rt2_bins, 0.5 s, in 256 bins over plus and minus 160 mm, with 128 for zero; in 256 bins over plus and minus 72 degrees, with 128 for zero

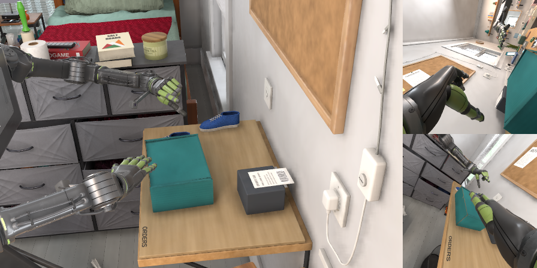R 440 -218 144, 12 33 -94, 24 91 35, 29, tips 56 104 75, 27 143 97, 4 153 102, -17 145 97, -40 121 88. L 585 135 206, 65 -65 -39, 18 63 -76, 70, tips 15 12 123, 15 -101 125, 6 -44 74, -10 -40 66, -21 -39 60. Base. Camera 570 -1109 836, 5 86 -51, 100 -9 -4

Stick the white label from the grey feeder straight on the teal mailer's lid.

0 129 129 128 128 128 128 177 128 128 128 128 128 128 128 128 128 128 128 128 128 128 128 129 129 127 128 128 128 70 128 128 128 128 128 128 128 128 128 128 128 128 128 128 128 194 140 118
